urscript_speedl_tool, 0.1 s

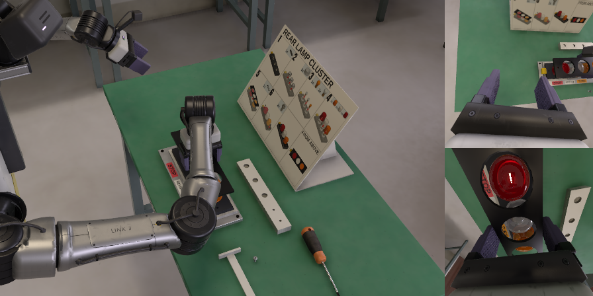R -46 1054 1028, 0 100 0, 92 0 39, 79. L -218 917 1285, 71 69 14, 19 0 -98, 66. Base. Camera 1979, 1 70 71, 100 -1 0

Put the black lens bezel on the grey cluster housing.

speedl(in_tool([0.000, 0.002, 0.013, 0.00, 0.00, 0.00]), a=5) # right
rq_move(66) # right
speedl(in_tool([0.000, 0.000, 0.000, 0.00, 0.00, 0.00]), a=5) # left
rq_move(76) # left
set_base([0.000, 0.000, 0.00])
